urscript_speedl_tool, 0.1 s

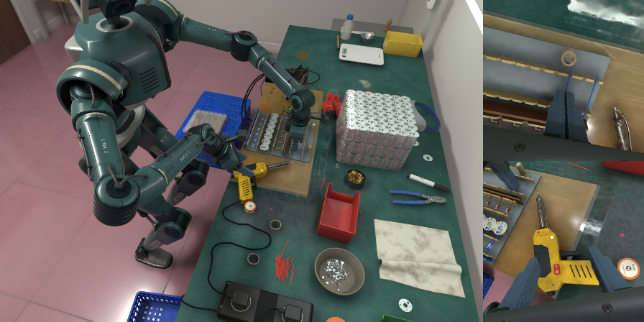R 23 767 693, 60 78 20, 31 1 -95, 62. L 206 841 855, 1 100 0, -26 0 -97, 1. Base. Camera 868, 1 73 68, 100 -1 0

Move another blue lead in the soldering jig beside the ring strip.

speedl(in_tool([0.000, 0.000, 0.000, 0.00, 0.00, 0.00]), a=5) # right
rq_move(110) # right
speedl(in_tool([0.000, 0.000, 0.000, 0.00, 0.00, 0.00]), a=5) # left
rq_move(246) # left
set_base([0.000, 0.000, 0.00])
